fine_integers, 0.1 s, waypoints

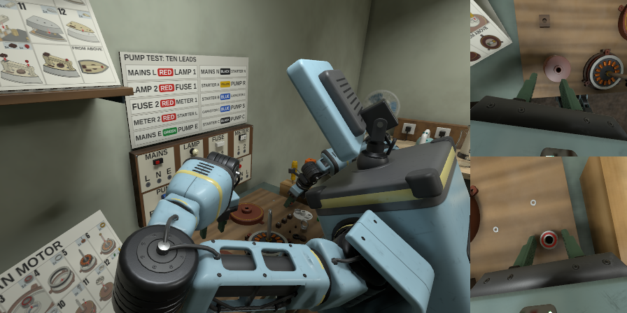R 509 -331 34, 45 -1 -89, 0 -100 1, 51. L 422 252 220, 24 -7 -97, -26 -97 0, 45. Base. Camera -31 664 651, 63 -70 -33, -74 -67 1
50934,-33086,3359,30454,74,7199,5077,42200,25154,21953,30556,-4047,3942,4544,0,0,0

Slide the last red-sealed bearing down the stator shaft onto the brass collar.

50799,-32938,3359,30452,201,7151,1372,42228,25074,21997,30555,-4046,3942,4544,-56,26,-1
